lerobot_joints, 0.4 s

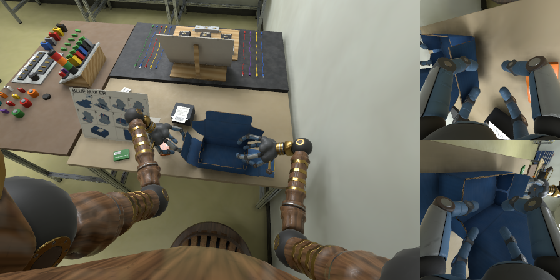R joints -18 4 30 84 55 -94 -59, 573 -83 114, 7 84 -54, 63 38 67, 73, tips 0 -46 179, 47 0 179, 0 47 179, -52 -1 180. L joints -19 14 51 81 22 -108 -71, 574 266 75, 0 -61 -80, -71 56 -43, 74, tips 0 47 178, 47 0 179, 0 -47 178, -47 0 179. Torso joints 572. Base. Camera 98 12 1020, 49 8 -87, 16 -99 0
{"right_j1.pos": -18.0, "right_j2.pos": 4.0, "right_j3.pos": 29.6, "right_j4.pos": 84.2, "right_j5.pos": 54.9, "right_j6.pos": -94.4, "right_j7.pos": -58.7, "right_grip.pos": 37, "right_thumb_x.pos": 0.0, "right_thumb_y.pos": -45.5, "right_thumb_z.pos": 178.7, "right_index_x.pos": 46.8, "right_index_y.pos": 0.0, "right_index_z.pos": 178.8, "right_middle_x.pos": 0.1, "right_middle_y.pos": 47.0, "right_middle_z.pos": 179.1, "right_ring_x.pos": -52.0, "right_ring_y.pos": -1.1, "right_ring_z.pos": 180.4, "left_j1.pos": -18.9, "left_j2.pos": 14.0, "left_j3.pos": 51.2, "left_j4.pos": 80.9, "left_j5.pos": 22.1, "left_j6.pos": -108.4, "left_j7.pos": -71.0, "left_grip.pos": 38, "left_thumb_x.pos": 0.0, "left_thumb_y.pos": 46.6, "left_thumb_z.pos": 178.4, "left_index_x.pos": 46.6, "left_index_y.pos": -0.5, "left_index_z.pos": 179.0, "left_middle_x.pos": 0.1, "left_middle_y.pos": -46.7, "left_middle_z.pos": 178.5, "left_ring_x.pos": -47.0, "left_ring_y.pos": -0.1, "left_ring_z.pos": 179.2, "t1.pos": 572.1, "forward.pos": 0.0, "left.pos": 0.0, "turn_left.pos": 0.0}

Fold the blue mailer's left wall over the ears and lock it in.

{"right_j1.pos": -17.7, "right_j2.pos": 4.7, "right_j3.pos": 29.8, "right_j4.pos": 81.8, "right_j5.pos": 55.1, "right_j6.pos": -94.8, "right_j7.pos": -59.3, "right_grip.pos": 40, "right_thumb_x.pos": 0.0, "right_thumb_y.pos": -50.5, "right_thumb_z.pos": 179.7, "right_index_x.pos": 46.6, "right_index_y.pos": 0.0, "right_index_z.pos": 178.8, "right_middle_x.pos": 0.1, "right_middle_y.pos": 47.0, "right_middle_z.pos": 179.1, "right_ring_x.pos": -69.7, "right_ring_y.pos": -9.1, "right_ring_z.pos": 181.2, "left_j1.pos": -19.2, "left_j2.pos": 15.2, "left_j3.pos": 53.3, "left_j4.pos": 76.1, "left_j5.pos": 30.7, "left_j6.pos": -110.6, "left_j7.pos": -70.9, "left_grip.pos": 38, "left_thumb_x.pos": 0.0, "left_thumb_y.pos": 46.3, "left_thumb_z.pos": 179.2, "left_index_x.pos": 46.8, "left_index_y.pos": -0.1, "left_index_z.pos": 178.2, "left_middle_x.pos": 0.2, "left_middle_y.pos": -46.9, "left_middle_z.pos": 178.5, "left_ring_x.pos": -47.4, "left_ring_y.pos": -0.7, "left_ring_z.pos": 179.4, "t1.pos": 571.3, "forward.pos": 0.0, "left.pos": 0.0, "turn_left.pos": 0.0}
